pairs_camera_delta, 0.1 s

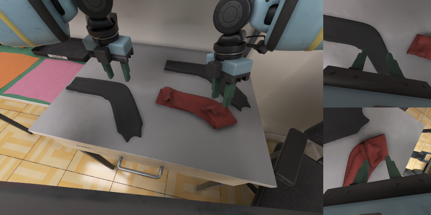R 176 -28 396, 12 81 57, 29 52 -80, 41. L -137 -103 427, 0 58 81, 97 20 -14, 47. Base. Head 5 55. Camera 504, 0 -57 -82

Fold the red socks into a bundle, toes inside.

R: position x=+9 y=+16 z=-14 rotation rx=+8.3 ry=-2.5 rz=+1.7 grip=+3 | L: position x=+0 y=+0 z=+0 | base forward=+0 left=+0 turn_left=+0.0 | head pan=-0.1 tilt=+0.0
